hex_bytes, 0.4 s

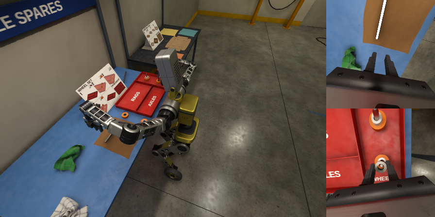R -45 904 1289, -24 97 7, 25 0 97, 31. L -410 802 552, 0 100 0, 94 0 -35, 25. Base. Camera 1005, 0 74 68, 100 0 0

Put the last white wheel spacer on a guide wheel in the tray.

7DB805878800800800C59800800800800800800C6E800800800
